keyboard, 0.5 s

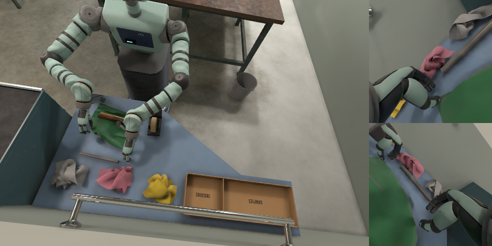R -389 818 340, -2 99 -17, -12 -17 -98, 25, tips 13 21 104, 18 58 105, 3 60 105. L -185 859 216, -3 97 -24, 11 24 96, 20, tips 13 -23 104, 18 -55 105, 3 -55 105. Base. Camera 875, 10 90 43, 99 -11 0

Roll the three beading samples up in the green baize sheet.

R> d22 f24 s20 k3 x9 thumb 0 5 -1 index 0 -3 0 middle 0 -3 0
